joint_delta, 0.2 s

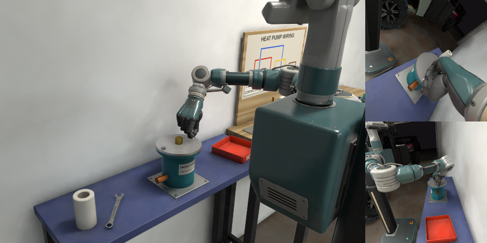R joints 88 49 -90 86 128 -80 -81, 507 -134 932, -3 5 -100, -40 91 6, 3, tips 18 34 106, 18 58 108, 7 45 63, -10 43 56, -22 42 51. Torso joints 641. Camera -198 606 1407, 66 -65 -38, -69 -72 2

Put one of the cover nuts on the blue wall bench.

R510414486411504338296497t500503499i501496498m500499500r500500500l501500500
